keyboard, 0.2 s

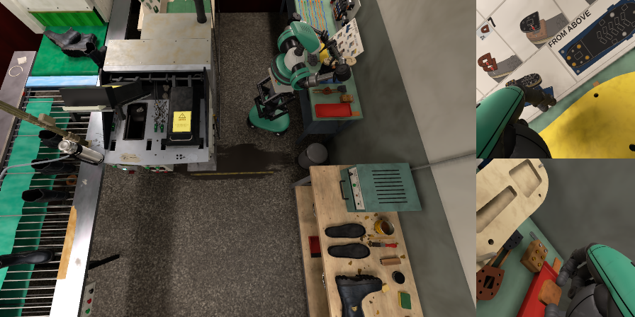R 874 1373 1234, 0 93 -38, 100 0 -2, 13, tips 17 27 107, 17 65 108, 6 44 67, -10 41 60, -22 41 54. L 969 1622 1665, 0 100 0, -100 0 -3, 96, tips 15 12 123, 23 -106 124, 6 -106 125, -10 -40 66, -21 -39 60. Base. Camera 2448, 1 96 27, 100 -1 0

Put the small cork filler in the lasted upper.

R> a4 r9 w37 k2 q2 x3
